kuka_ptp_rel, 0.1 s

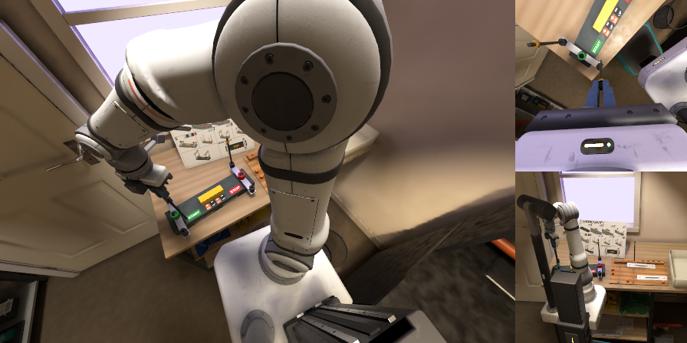R joints -47 3 120 0 57 84, 326 284 330, 0 -1 -100, -60 -80 1, 6. Torso joints 554. Base. Head -23 54. Camera -9 122 776, 54 -23 -81, -39 -92 0

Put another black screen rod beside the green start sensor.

PTP_REL {A1 -1.08, A2 0.59, A3 0.11, A4 -0.26, A5 -0.71, A6 1.00}
GRIP(0.4)
